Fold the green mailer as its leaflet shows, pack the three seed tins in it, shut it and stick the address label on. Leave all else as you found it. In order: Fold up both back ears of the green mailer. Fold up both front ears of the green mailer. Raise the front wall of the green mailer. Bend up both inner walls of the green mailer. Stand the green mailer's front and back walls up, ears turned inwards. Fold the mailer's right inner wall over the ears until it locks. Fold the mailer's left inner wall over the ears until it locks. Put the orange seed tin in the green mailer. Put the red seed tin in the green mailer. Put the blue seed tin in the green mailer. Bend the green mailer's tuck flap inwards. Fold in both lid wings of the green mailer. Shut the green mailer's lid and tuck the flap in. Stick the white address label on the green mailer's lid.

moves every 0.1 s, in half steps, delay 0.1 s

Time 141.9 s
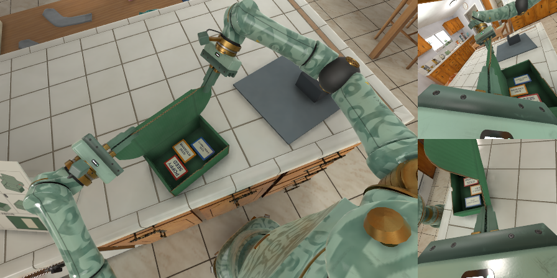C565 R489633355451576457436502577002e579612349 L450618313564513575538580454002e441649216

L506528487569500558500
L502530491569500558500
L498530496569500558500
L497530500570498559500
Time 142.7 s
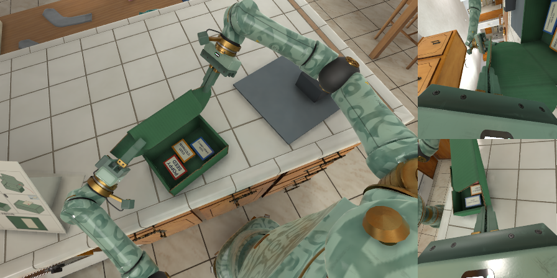C565 R489633355451576458436502577002e579612349 L451628312564492577473591532007e459663221

L504474493445500454512
L498468490431500445500
L489466485428500442513
L472464474428500439500
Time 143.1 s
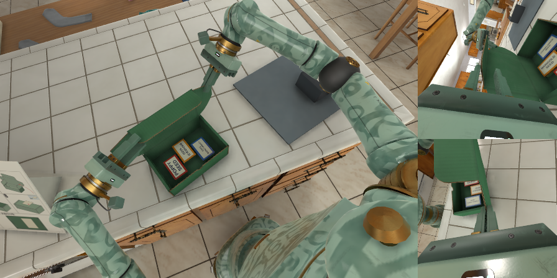C565 R489633356451576457436503577002e579612349 L450622310562504578511598486044e448657214

L459466468428500442508
L451480472425492455500
L450496482419486471503
L452512491415480483500
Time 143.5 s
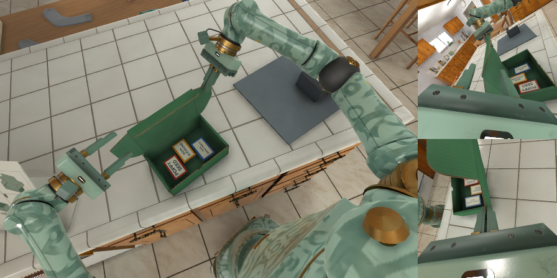C565 R489633356452576457436503577002e579612349 L441618305562523575542571444055e435644208

L454522498413478492503
L456526500412478496500
L460526498413476497497
L479534503432480500500
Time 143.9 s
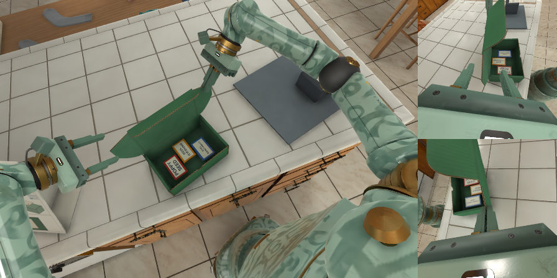C565 R489633356452576457436503577002e579612349 L430623304554563556557521421058e425621211

L501544514455488501495
L519548521477494499500
L526542519494498500460
L518524510500500500460
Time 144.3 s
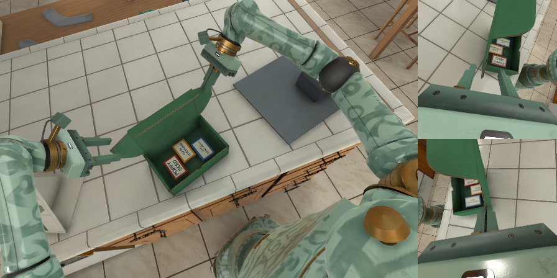C565 R489633356452576457436503577002e579612349 L431632307551577539564497423036e427612221

L507506504502500501479
hold
L503498500500500500500
hold
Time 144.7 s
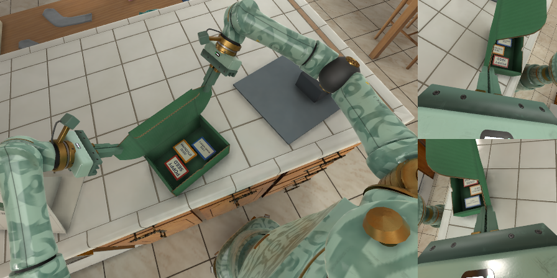C565 R489633356452576457436503577002e579612349 L432634308550577539564498423002e427614221

hold
R498498499500522500500 L504498501500478500500
R497498497500546500500 L504498501500454500500
R495498493501554498500 L506498502502446501500
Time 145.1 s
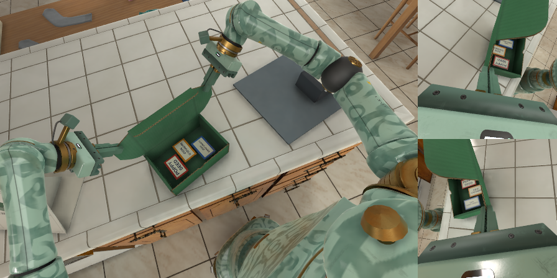C565 R489633356447577463446503584002e581612349 L432634308545577544572497431002e426615220

R492498494500554500500 L505498507500446500500
R490498497500554500500 L505498510500446500500e495508475
R490498497501554498500 L507498511500446500500
R488496495501552498500 L508498512500448500500
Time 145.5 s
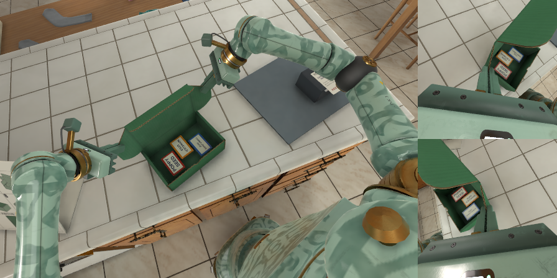C565 R488633356437577489485502599002e590613349 L433634310522578559594498466002e424618211

R485498496500552500500 L507498514500448500500
R483498496500554500500 L507498516500446500500
R483500496500554500500 L507500516500446500500
R484500494502552501500 L508500515502448501500
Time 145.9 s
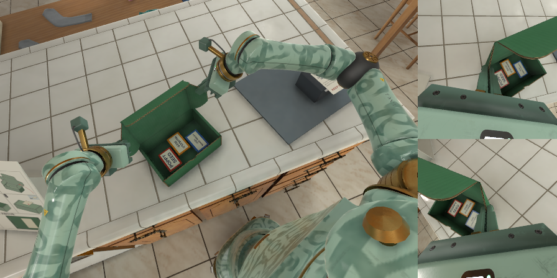C565 R484633355440577519531501595002e588608350 L434634313493578563599499512002e424615212

R484502491505552504500 L510502513505448504500
R484502491505552507500 L511504515507448504500
R484502491505552507500 L511504515509448502500
R484502491505552507500 L511506515510448503500
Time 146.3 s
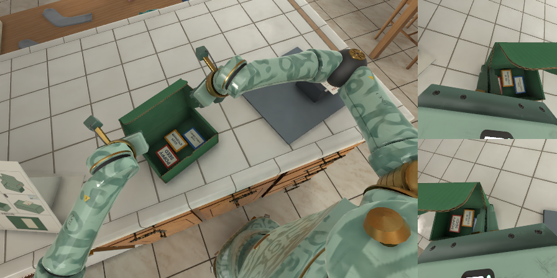C565 R481634353448574541562500579002e581606349 L436635316469575559589501546002e426613219

R486504491508548512500 L510508513513452506500
R499512486517530520500 L511516499522468514500
R514520478529512527500 L517522483532488521500
R525526474535502530500 L519528471535498527500
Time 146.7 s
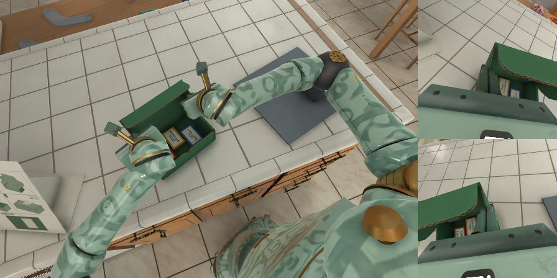C565 R480636350452559565581502558002e571608347 L440637316445559559572499569002e429617226

R525530474536498528500 L517532470535502530500
R524534478536498528500 L516536472535502530500
R522538480538498527500 L515538473535502530500
R521538481536498525500 L513538475534502531500e509544474
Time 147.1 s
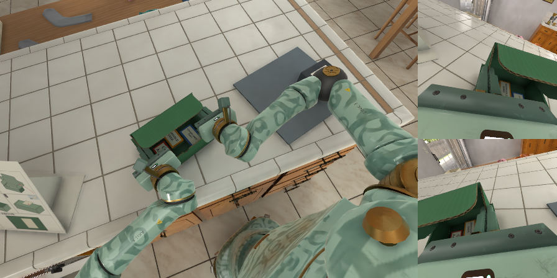C565 R484642345442531575580503561002e575618347 L444644312437531571574498567002e430626220

R520538483535498524500 L512538476531502529500
R513526488521498515500 L507524485520500517500
R505512497508500506500 L501510493
hold
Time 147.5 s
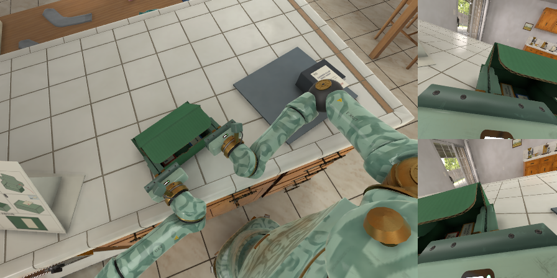C565 R487648342437507577578502563002e577628344 L446650308435507576576499565002e431634216

hold
R520498480500502500518e505512497
R538492467500502500510e517518496
R553474490496498499500e548488512
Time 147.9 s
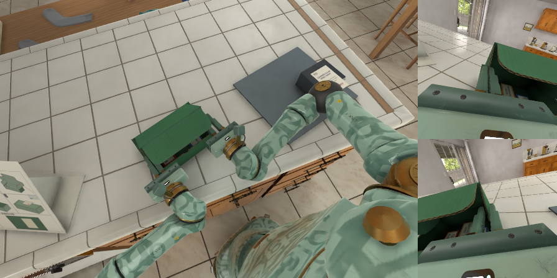C565 R491648338437507578578502563012e578630344 L446650308435508576576499565002e432634216

R556456526487492497496e576440528 L501498498502500501500
R527456546468480486500
R493466546450468476500
R475470536444462474494e582402509
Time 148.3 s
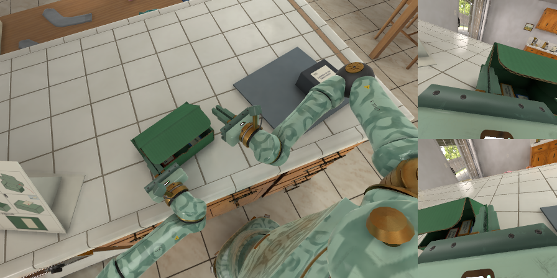C565 R497640345431524568571507570006e591617348 L446650308435507575576499565002e432634216

R470470527441460474500e559432498
R468470520441460477500e529432496
R451474506444462479500e484432500
R431480489448466477500e435446503
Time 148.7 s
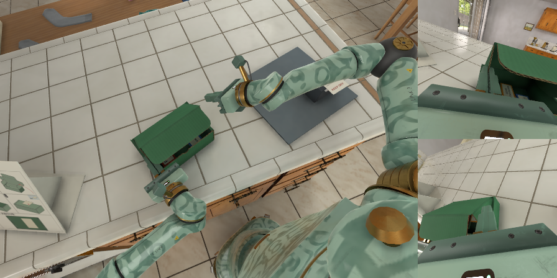C565 R490635351425560529553527580000e603599349 L446650308435507576576499565002e432634216

R417488477453470476500e401482503
R406496465456474478500e379508497
R404506453458476478500e365516486
R406510447461476478500
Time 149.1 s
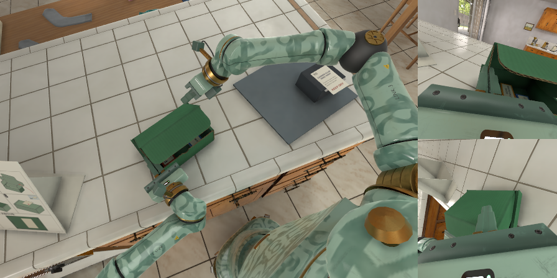C565 R469634344438577485542549577000e576594348 L446650308435507576576499565002e432634216

R427514447467480483500
R471526454479490490500
R503528469493496496500 L506498492503500500518
R510516485 L521496478
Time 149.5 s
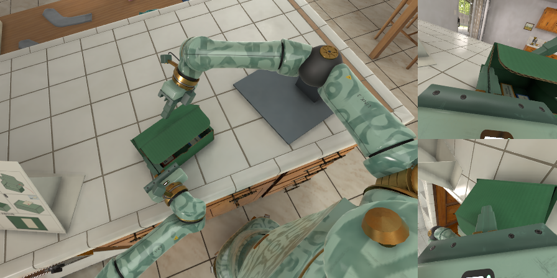C565 R460639334448578466539557572000e562599344 L446650307435507576576499565013e432634215

L521490460
L495472444498500499494e481486458
L475452445492506491488e464450441
L483438462474516472500e455414441
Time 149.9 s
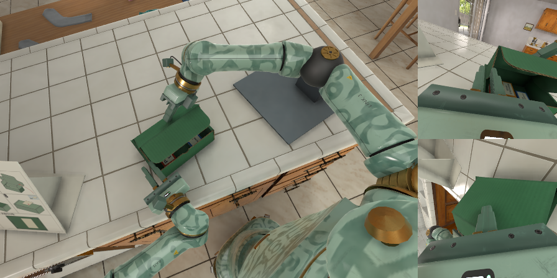C565 R460640334447578467539557572000e562599344 L446644297437511577577498564006e428631206

L505432481458524457494e460392461
L537436505453528450500e474394499
R501502498 L563450527459526455500e494414545
L579466546469518469500e507440582
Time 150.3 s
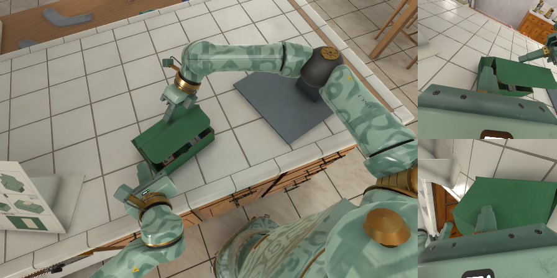C565 R460640333447578467539557572000e562599344 L450632297458548577584489553000e422614203

L584482558480512480500e521462602
L583490562484508484500
L573500556488506487500
L552520544492506491500
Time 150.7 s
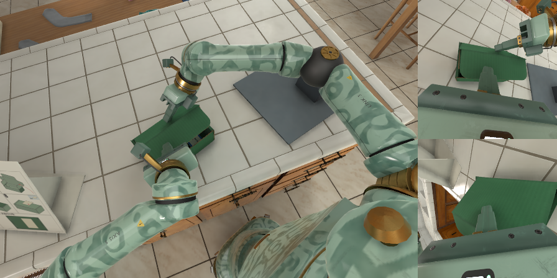C565 R460640333447578467539557572000e562599344 L468629309473565571586484548000e426604223

L529530527495504493500
L511518512
L503504503
hold
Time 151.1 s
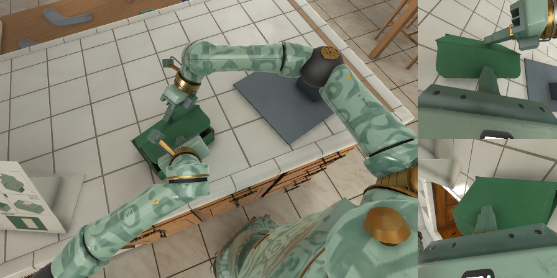C565 R460640333447578467539557572000e562599344 L474634315477569569587482547000e431606232

hold
R501502498 L497514500
R503504497 L496526502
R502506494 L495530503
R502506494 L493530505
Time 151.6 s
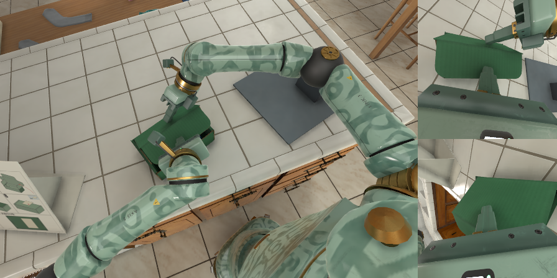C565 R461640333447578467539557572000e562599345 L473636315477569569587482546000e431608231

R502506494 L494532508
R502506494 L491530511
R502506494 L491528511
R502506494 L489526509
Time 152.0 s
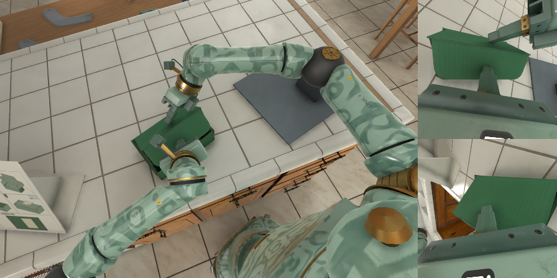C565 R461641332447578467539557572000e563600345 L472644317477569569587482546000e431614230

R502508494 L491524508
R502508494 L491520508
R505508494 L492518509
R505508494 L492518509
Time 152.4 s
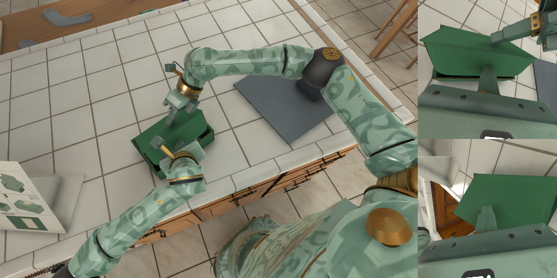C565 R462643331447578467539557572000e564600345 L470648318477568569587482546000e431617230

R505508494 L494516508
R505508494 L495518506
R506510492 L496520505
R506512492 L499522502
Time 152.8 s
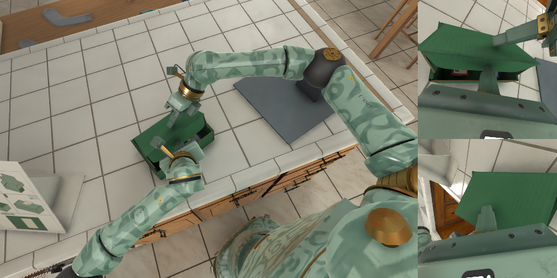C565 R463644330447578467539557572000e565601345 L469652319477568569587482546000e432619230

R506514492 L501522498
R506514492 L503522497
R506514492 L502522494
R505514494 L504518493
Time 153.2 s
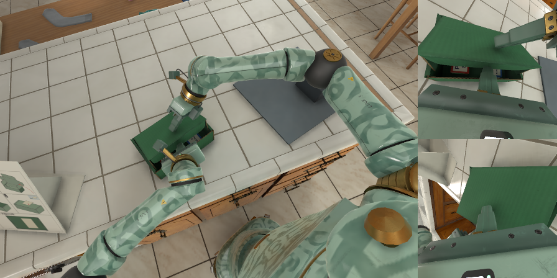C565 R464648329447578467539557572000e566603346 L470658319477568569587482546000e432623229

R504508495 L503512497
L500504500
R501500498
hold
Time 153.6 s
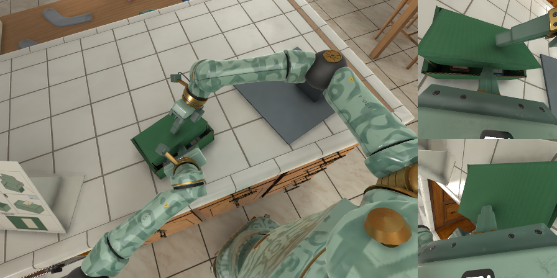C565 R465649328447578467539557572000e567603346 L470660318477569569587482546000e433624228

R501502498 L497494497
R501512498 L487474478497500495500e483474480
R501524498500502500500 L471454460492500491500e470454461
R504534495 L450452460487502484500
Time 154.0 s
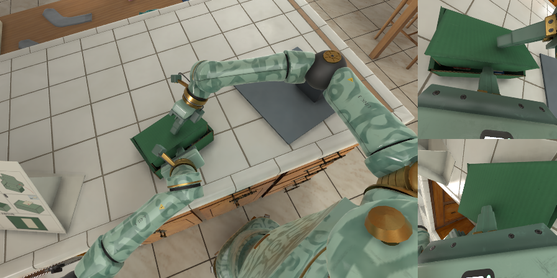C565 R464651328446578467539558572000e567604346 L468655313480572567586480547000e429619224

R505536494 L429460469481504479500
R504528495 L424464472480504478500
R503522497 L425464474481504476500
R503516500 L425464474481504476500
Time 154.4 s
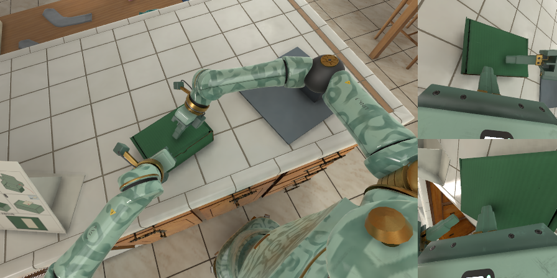C565 R465657327447578467540557572000e567607346 L454648308493581558584474548000e424612214

R503512500 L425464474481504476500
R503512500 L425464474478504476500
R501512498 L431466476480504478500
Re497494500 L460478485489504485500
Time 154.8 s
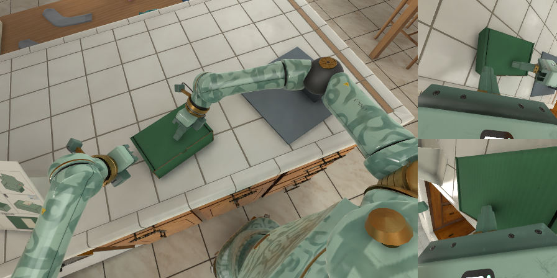C565 R465659327447578467540557572000e567609346 L437641302510589545580466550000e422606207

hold
L498500499
hold
hold
hold
